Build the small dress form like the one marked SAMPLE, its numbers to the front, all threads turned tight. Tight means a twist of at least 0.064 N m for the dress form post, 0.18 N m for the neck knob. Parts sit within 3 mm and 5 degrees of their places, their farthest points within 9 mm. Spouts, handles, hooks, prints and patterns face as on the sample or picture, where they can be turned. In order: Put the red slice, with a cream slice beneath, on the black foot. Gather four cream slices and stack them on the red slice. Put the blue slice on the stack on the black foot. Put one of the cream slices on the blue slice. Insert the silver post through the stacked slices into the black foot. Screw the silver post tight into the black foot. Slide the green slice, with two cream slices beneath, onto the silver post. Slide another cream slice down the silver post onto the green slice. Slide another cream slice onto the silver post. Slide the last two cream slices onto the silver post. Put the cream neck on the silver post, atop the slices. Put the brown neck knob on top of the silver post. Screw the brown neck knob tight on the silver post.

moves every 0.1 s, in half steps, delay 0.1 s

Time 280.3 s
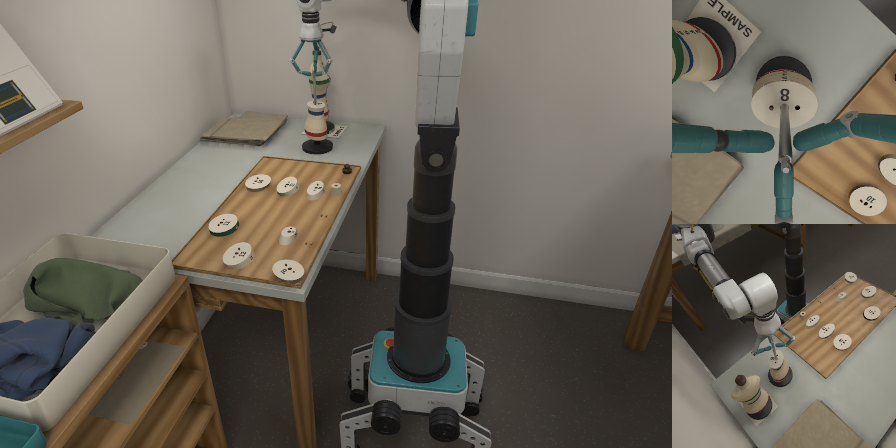C533 R476645714500600500506500400017t500485667i513507668m487507667e560563682

R502498498500356500500
R502496498500356500500
R502496498500356502500
R502496496500356502500
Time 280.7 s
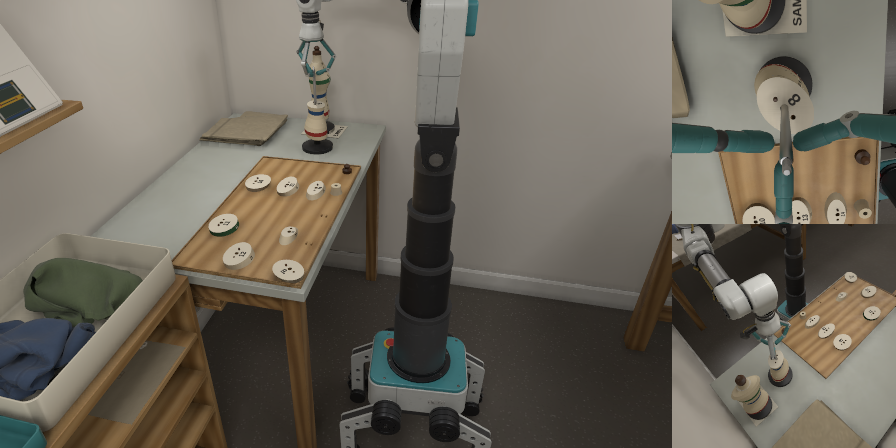C533 R476645714500600500577500436017t500485667i513507668m487507667e560563682

R502496496500356502500
R502496496500356500500
R502496498500356500500
R502496498500356500500
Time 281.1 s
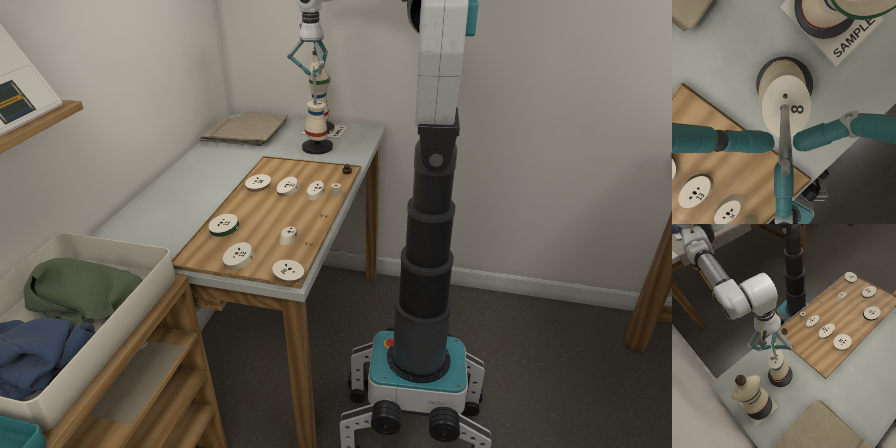C533 R476645714500600500599500512017t500485667i513507668m487507667e560563682

R502496498500358500500
R504496496500358500500
R504498496500356500500
R502498496500356500500
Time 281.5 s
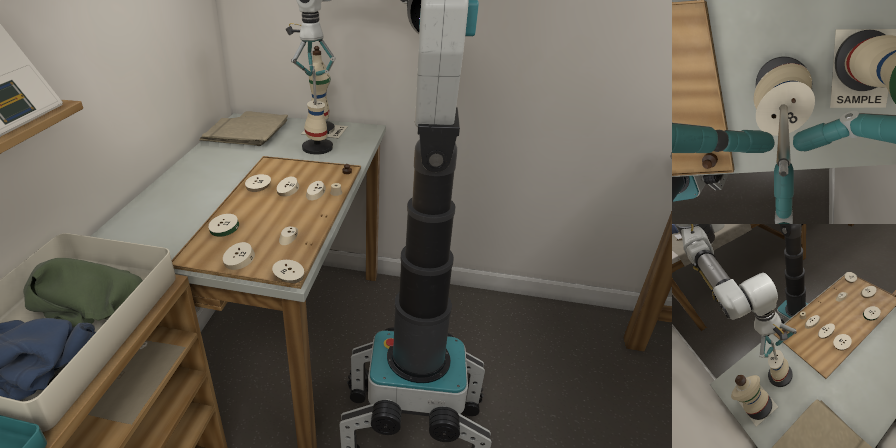C533 R476645714500600500561500580017t500485667i513507668m487507667e560564682

R502498498500356500500
R502496498500356500500
R502496498500356500500
R502496496500356500500
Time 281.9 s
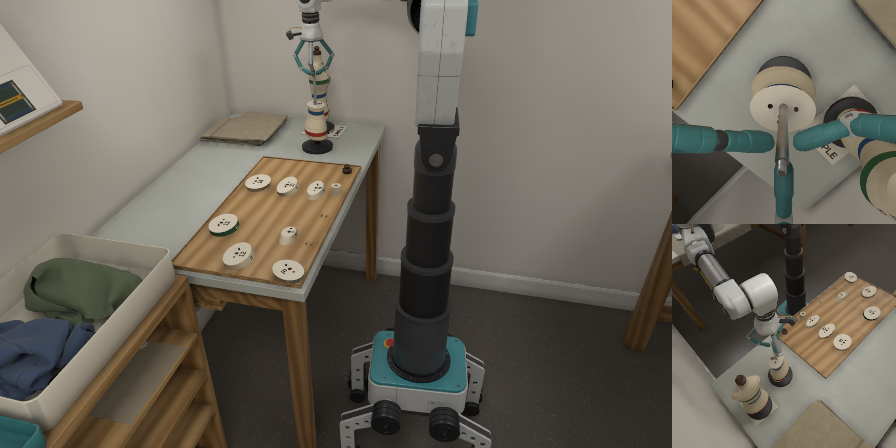C533 R476645714500600500484500599017t500485667i513507668m487507667e560564682

R502496496500356500500
R502496496500380500500
R502496498500424500500
hold
